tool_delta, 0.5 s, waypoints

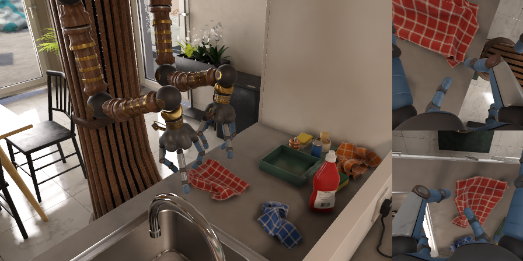R -59 697 1003, 14 99 7, 99 -14 8, 50, tips 0 -35 179, 146 0 157, 0 35 179, -143 0 160. L 57 698 1149, -16 97 -18, -94 -21 -29, 50, tips 0 35 179, 146 0 157, 0 -35 179, -146 0 158. Base. Camera 1686, -1 48 88, 100 3 0

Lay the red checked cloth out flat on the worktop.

R463458476495476532501t500500500i500500500m500500500r496500496 L472459472528490531499t500500499i500500500m500500500r500500500 B500500500
